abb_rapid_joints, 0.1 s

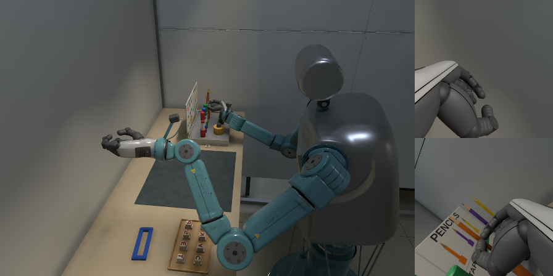R joints 29 19 3 99 -48 -40 152, 670 -455 133, 100 1 8, 1 -100 1, 0, tips 18 37 106, 19 54 108, 7 45 65. L joints 60 34 -15 114 0 -65 128, 695 310 358, 90 -43 6, -43 -90 2, 7, tips 18 -31 106, 18 -63 108, 6 -44 74. Torso joints 158. Base. Camera 213 941 776, 27 -82 -50, -95 -30 -1
T_ROB_R: MoveAbsJ [28.8,19.3,3.2,98.8,-48.5,-40.0,151.5], vmax, fine, tool0;
T_ROB_R: g_MoveTo 0.0;
T_ROB_R: Set_thumb [18.4,37.3,106.3];
T_ROB_R: Set_index [18.9,54.4,108.1];
T_ROB_R: Set_middle [6.7,45.0,64.5];
T_ROB_L: MoveAbsJ [60.1,34.1,-15.0,113.9,0.0,-64.8,127.6], vmax, fine, tool0;
T_ROB_L: g_MoveTo 6.9;
T_ROB_L: Set_thumb [17.7,-31.3,106.0];
T_ROB_L: Set_index [17.9,-62.8,108.0];
T_ROB_L: Set_middle [6.4,-43.7,74.3];
Set_torso [158.4];
Set_base [0.0,0.0,0.0];

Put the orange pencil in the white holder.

T_ROB_R: MoveAbsJ [28.3,19.4,3.4,99.3,-48.4,-40.0,151.5], vmax, fine, tool0;
T_ROB_R: Set_thumb [18.4,35.8,106.3];
T_ROB_R: Set_index [18.9,55.9,108.1];
T_ROB_R: Set_middle [6.7,45.0,64.4];
T_ROB_L: g_MoveTo 7.3;
T_ROB_L: Set_thumb [17.7,-31.1,106.6];
T_ROB_L: Set_index [17.9,-62.7,107.9];
T_ROB_L: Set_middle [6.4,-43.8,74.4];
Set_base [-0.1,0.1,0.0];
